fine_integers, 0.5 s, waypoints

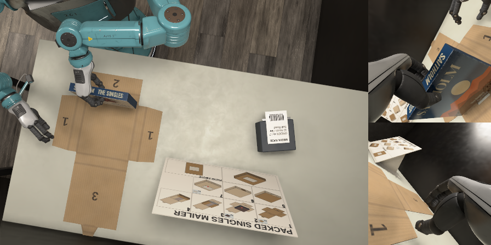R 538 -236 78, 59 21 -78, 73 27 63, 45, tips 15 17 124, 21 77 125, 4 77 125. L 482 -3 177, 23 28 -93, -89 46 -8, 22, tips 16 -28 124, 22 -64 125, 4 -65 125. Base. Camera 723 209 1160, -7 2 -100, 29 96 0
53767,-23589,7785,15193,21690,7651,4527,1506,1677,12433,2107,7700,12520,418,7708,12487,48187,-276,17715,-14661,23679,1640,2183,1580,-2783,12415,2205,-6420,12495,441,-6513,12478,0,0,0

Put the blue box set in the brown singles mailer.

53748,-23611,7836,15187,21681,7654,4554,1520,1684,12423,2104,7706,12517,417,7714,12483,50182,-1320,16667,-14829,23893,2391,738,1832,-5478,11407,2043,-4558,11751,415,-5590,12122,-2,-1,-1
